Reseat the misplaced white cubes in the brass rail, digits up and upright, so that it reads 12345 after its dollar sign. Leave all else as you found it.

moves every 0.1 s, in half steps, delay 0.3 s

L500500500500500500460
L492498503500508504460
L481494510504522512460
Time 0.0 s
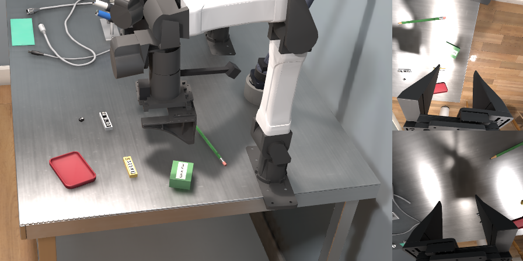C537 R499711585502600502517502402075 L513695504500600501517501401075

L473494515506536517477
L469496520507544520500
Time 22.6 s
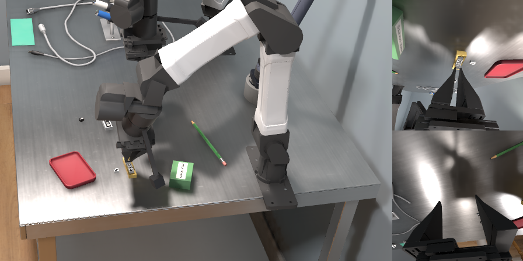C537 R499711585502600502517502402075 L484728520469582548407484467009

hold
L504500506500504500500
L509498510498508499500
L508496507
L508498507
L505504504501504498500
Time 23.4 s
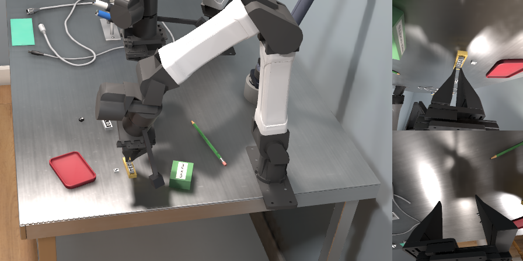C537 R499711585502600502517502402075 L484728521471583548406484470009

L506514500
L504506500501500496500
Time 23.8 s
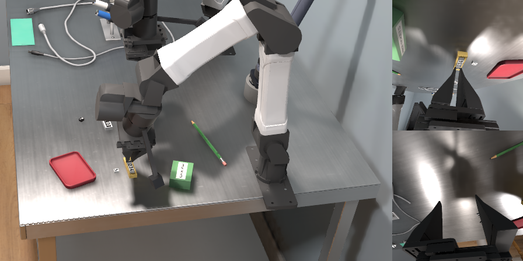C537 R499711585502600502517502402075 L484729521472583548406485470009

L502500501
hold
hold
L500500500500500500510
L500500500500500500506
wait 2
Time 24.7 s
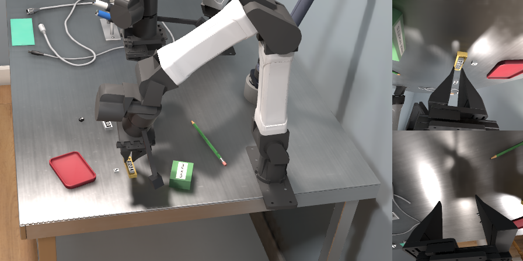C537 R499711585502600502517502402075 L484729521471583548406485470015

L500490500499500502500
L499480497499500504503
L488482480497500501500
L473490466494498498500
L462498459494498493500
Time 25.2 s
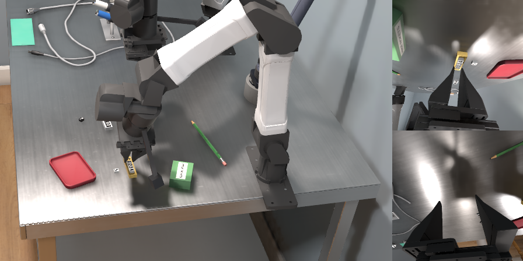C537 R499711585502600502517502402075 L484728521471583548406484470015

L466508465495500490500
L481514478498500489500
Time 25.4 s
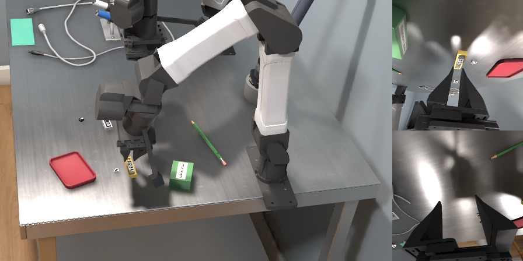C537 R499711585502600502517502402075 L484727519471583548406485470018

L491516484
L496510488498500495500
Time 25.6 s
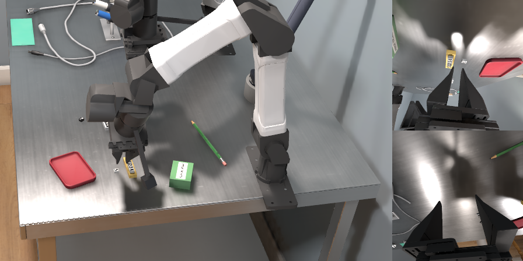C537 R499711585502600502517502402075 L480727516472584546406486469018

hold
hold
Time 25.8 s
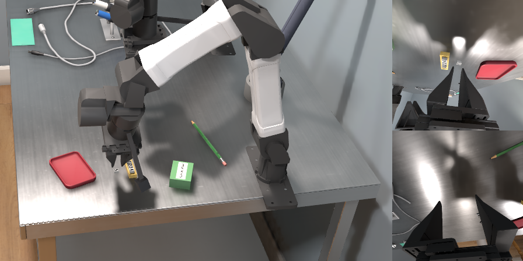C537 R499711585502600502517502402075 L478728514475585546405488469018

hold
hold
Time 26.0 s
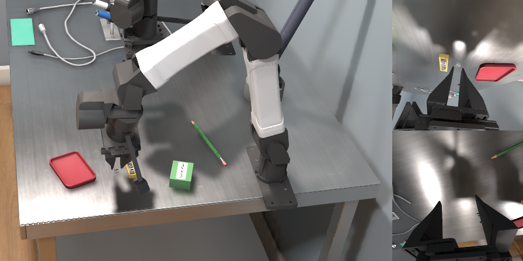C537 R499711585502600502517502402075 L478729514476586546405489470018

L501492498499500502500
L505482504499500504482
L512476520500500506500
L519478533502500505500
L525488540504502501500
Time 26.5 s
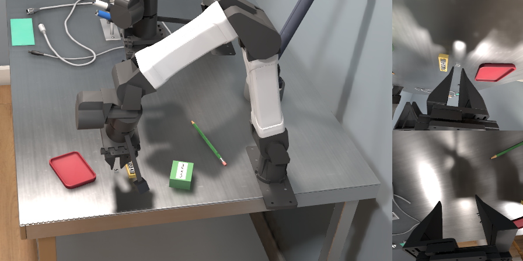C537 R499711585502600502517502402075 L478729514476586546405489470018

L523498535504502500500
L518504524503500497500
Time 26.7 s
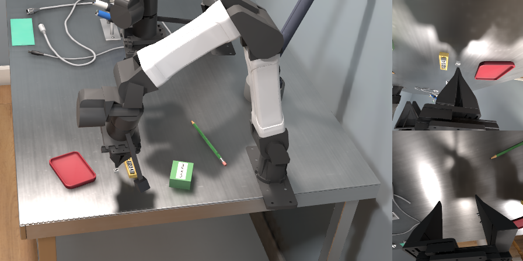C537 R499711585502600502517502402075 L478727515474585546406488470000

L512504518
L506502511502500501500
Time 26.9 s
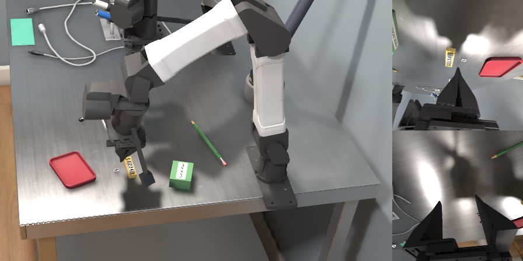C537 R499711585502600502517502402075 L480726518474585546405488470000

hold
L500496504
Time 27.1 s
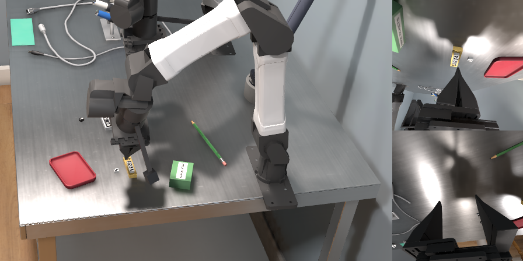C537 R499711585502600502517502402075 L482727521476585547405490470000

hold
hold
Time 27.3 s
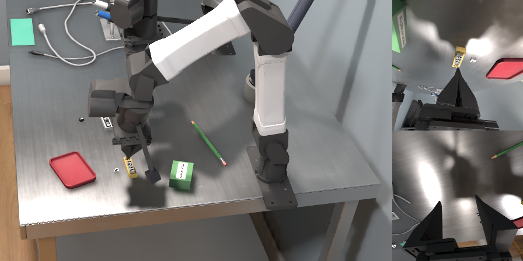C537 R499711585502600502517502402075 L483727521476585547405490470000

L501502496501498498500
L504510491501496496500
L505512493
L506514496500498494500
L505516498
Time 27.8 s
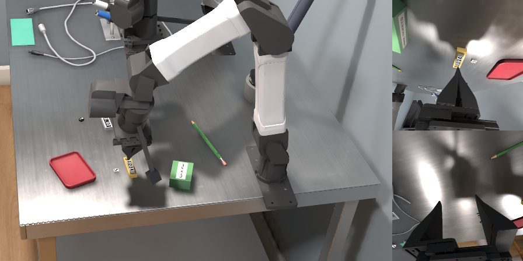C537 R499711585502600502517502402075 L483728521476585547405491470000

L505516498501498492500
L504512500
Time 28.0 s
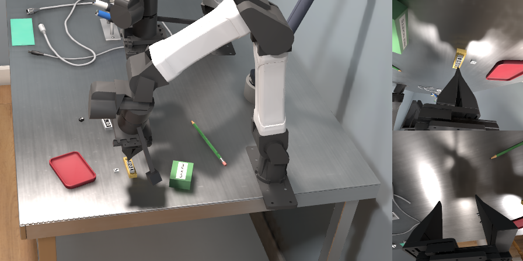C537 R499711585502600502517502402075 L484728520476585547405491469000

L503508499501500496500
L499496497499500502500
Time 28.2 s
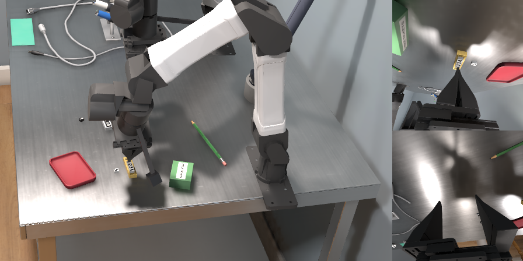C537 R499711585502600502517502402075 L484729520477585547405492469000

L495482496499500508515
L493472495498498510500
L493468497498500512500
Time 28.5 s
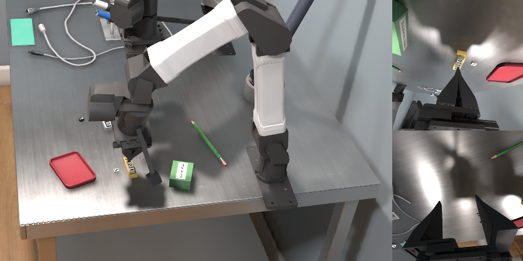C537 R499711585502600502517502402075 L484729520477585548405492469000

L496478499498500510500
hold
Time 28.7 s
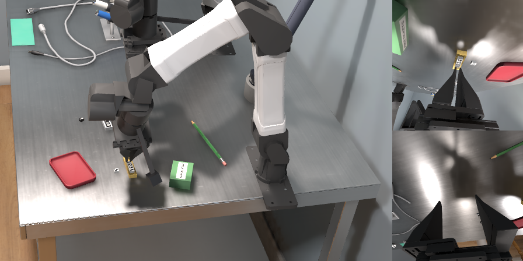C537 R499711585502600502517502402075 L483728520476585547405491469015

hold
hold
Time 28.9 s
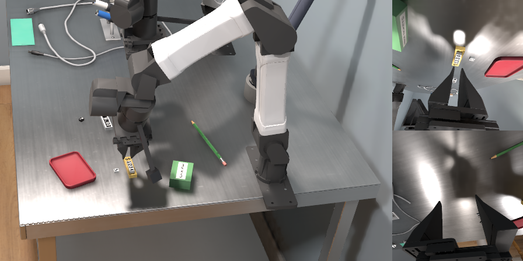C537 R499711585502600502517502402075 L483725520474584547406488469015

hold
L488508487498502499503
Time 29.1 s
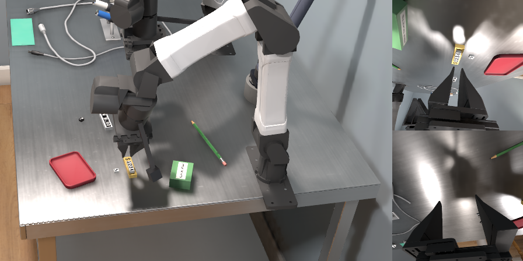C537 R499711585502600502517502402075 L483725520473584547406487469015

L480518475495502496500
L472522468496502494500
L473518470
L481514478499502497500
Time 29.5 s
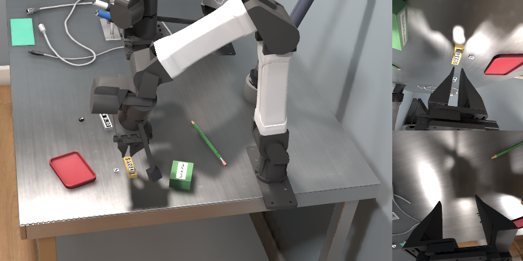C537 R499711585502600502517502402075 L483725520473584547406487469018

L489512485500502496500
hold
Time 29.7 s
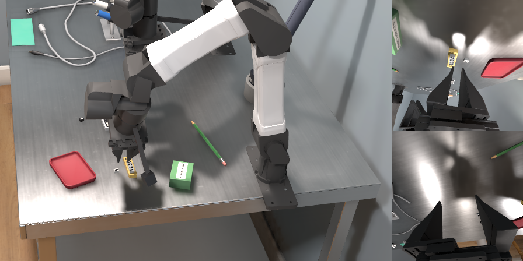C537 R499711585502600502517502402075 L480727517475585546405488470018

L496504494
hold
